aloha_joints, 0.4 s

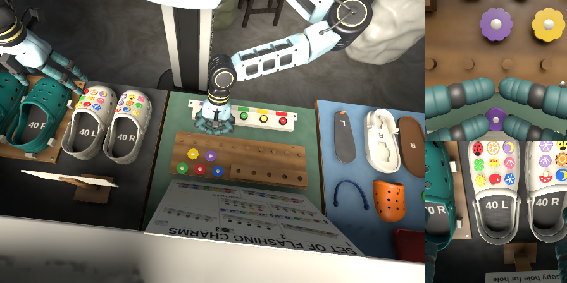R joints 106 51 -92 103 -78 98 142, 465 -211 240, 0 0 -100, 0 100 0, 112, tips 19 -66 131, 19 66 131, -19 66 131, -19 -66 131. L joints 84 57 -104 124 -124 71 -12, 450 190 51, 34 2 -94, 5 -100 0, 2, tips 19 9 107, 19 -9 106, -19 -13 109, -19 13 109. Torso joints 635. Base. Camera 735 189 710, -36 0 -93, -15 99 6
[1.467, 0.990, -1.819, 2.159, -2.167, 1.237, -0.215, 0.02, 0.019, 0.009, 0.107, 0.019, -0.009, 0.106, -0.019, -0.013, 0.109, -0.019, 0.013, 0.109, 1.847, 0.893, -1.611, 1.795, -1.362, 1.703, 2.483, 1.00, 0.019, -0.066, 0.131, 0.019, 0.066, 0.131, -0.019, 0.066, 0.131, -0.019, -0.066, 0.131, 0.635, 0.000, 0.000, 0.000]

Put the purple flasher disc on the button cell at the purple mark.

[1.416, 0.896, -1.847, 2.313, -2.274, 1.349, 0.025, 0.02, 0.019, 0.009, 0.107, 0.019, -0.009, 0.106, -0.019, -0.008, 0.106, -0.019, 0.008, 0.106, 1.847, 0.892, -1.610, 1.794, -1.362, 1.703, 2.483, 1.00, 0.019, -0.066, 0.131, 0.019, 0.066, 0.131, -0.019, 0.066, 0.131, -0.019, -0.066, 0.131, 0.635, 0.000, 0.000, 0.000]
